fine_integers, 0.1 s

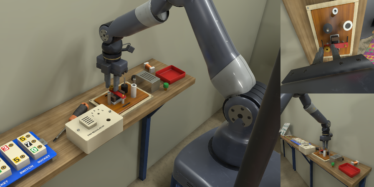R 559 102 67, 1 0 -100, -96 -28 -1, 28. Base. Camera -242 671 720, 61 -55 -57, -64 -76 4
55949,10176,6684,-25092,18754,-94,2762,0,0,0

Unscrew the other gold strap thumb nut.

55957,10115,6709,-19259,24673,-26,2762,-24,4,0
